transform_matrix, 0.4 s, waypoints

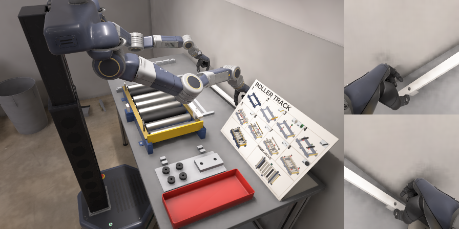R 730 -130 73, -1 0 -100, 100 6 -1, 22, tips 15 21 124, 15 73 125, 6 43 74, -10 40 66, -21 39 59. L 704 259 74, 0 -1 -100, -100 -6 1, 23, tips 15 -20 124, 15 -73 125, 6 -44 74, -10 -40 66, -22 -40 59. Base. Camera 15 -963 794, 28 74 -61, 93 -37 -1
right matrix: -0.059 0.998 -0.008 0.730 0.998 0.059 0.003 -0.130 0.003 -0.008 -1.000 0.073; gripper: 0.022; thumb: 0.015 0.021 0.124; index: 0.015 0.073 0.125; middle: 0.006 0.043 0.074; ring: -0.010 0.040 0.066; little: -0.021 0.039 0.059
left matrix: 0.064 -0.998 -0.005 0.704 -0.998 -0.064 -0.009 0.259 0.009 0.005 -1.000 0.074; gripper: 0.023; thumb: 0.015 -0.020 0.124; index: 0.015 -0.073 0.125; middle: 0.006 -0.044 0.074; ring: -0.010 -0.040 0.066; little: -0.022 -0.040 0.059
base: 0.000 0.000 0.000

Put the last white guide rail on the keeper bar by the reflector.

right matrix: -0.068 0.998 0.010 0.729 0.998 0.068 0.002 -0.130 0.002 0.010 -1.000 0.038; gripper: 0.023; index: 0.014 0.073 0.125
left matrix: 0.065 -0.998 0.002 0.703 -0.998 -0.065 0.009 0.261 -0.009 -0.003 -1.000 0.039
